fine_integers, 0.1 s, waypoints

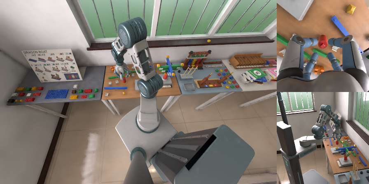R 530 -91 833, 0 0 -100, 60 80 0, 50, tips 0 -35 158, 34 0 157, 0 34 157, -34 0 157. Base. Head -36 61. Camera -8 124 1530, 39 -29 -88, -59 -80 0
52994,-9065,83324,9845,29783,-19,4983,0,-3460,15791,3421,0,15721,0,3422,15721,-3423,0,15721,0,0,0,-6362,10665

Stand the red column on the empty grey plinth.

52936,-9100,80817,9786,29818,-93,4932,0,-3456,15794,3428,0,15728,0,3428,15728,-3428,0,15728,0,0,-5,-6282,10665
